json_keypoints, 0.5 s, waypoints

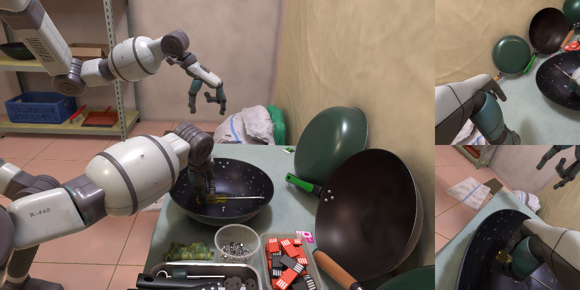R 633 169 35, 17 -8 -98, 7 100 -7, 21, tips 21 37 154, 29 79 155, 6 78 155. L 611 442 220, 0 1 -100, -100 -1 0, 57, tips 21 -5 153, 21 -110 154, 9 -54 92. Camera 706 -559 575, -5 89 -44, 100 7 3
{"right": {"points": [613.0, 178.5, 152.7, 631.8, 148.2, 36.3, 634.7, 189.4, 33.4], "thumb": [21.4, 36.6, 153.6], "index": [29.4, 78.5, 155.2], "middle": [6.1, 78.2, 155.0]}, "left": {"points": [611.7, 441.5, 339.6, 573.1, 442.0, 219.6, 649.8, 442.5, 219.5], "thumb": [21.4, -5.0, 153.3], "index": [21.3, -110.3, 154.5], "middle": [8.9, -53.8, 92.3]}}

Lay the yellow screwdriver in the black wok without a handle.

{"right": {"points": [613.0, 178.4, 151.0, 631.8, 146.8, 34.7, 634.9, 190.6, 31.6], "thumb": [21.3, 35.5, 153.7], "index": [29.4, 79.6, 155.2], "middle": [6.0, 79.3, 155.0]}, "left": {"points": [611.5, 441.5, 339.8, 573.1, 442.0, 219.8, 649.5, 442.5, 219.7], "thumb": [21.3, -5.0, 153.3], "index": [21.4, -110.6, 154.5], "middle": [8.9, -53.8, 92.4]}}
